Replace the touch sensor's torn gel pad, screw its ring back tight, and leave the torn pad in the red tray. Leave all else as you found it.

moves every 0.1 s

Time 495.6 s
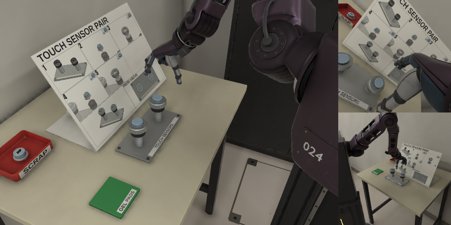C540 R496616429498600501411498546081t513490603i520590604m505590606r491534555l482533550e548513423

R506493495499486499500e460476472
Re475488483
R502498497499497500500
hold
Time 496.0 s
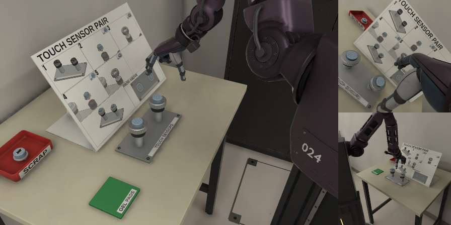C540 R498614427500600500406500534081t513490603i520590604m505590606r491534555l482533550e537506415

hold
hold
hold
hold
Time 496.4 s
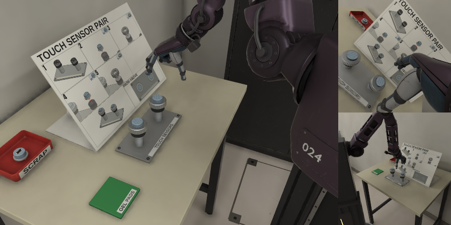C540 R498614427500600500406500534081t513490603i520590604m505590606r491534555l482533550e537506415

R500500498
hold
hold
hold
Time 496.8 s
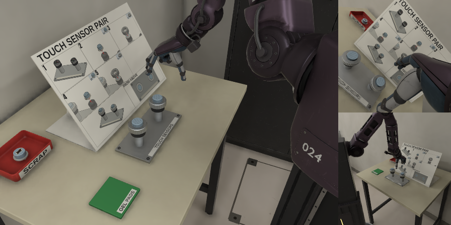C540 R498614427500600500406500534081t513490603i520590604m505590606r491534555l482533550e537506415

hold
hold
hold
hold
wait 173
done
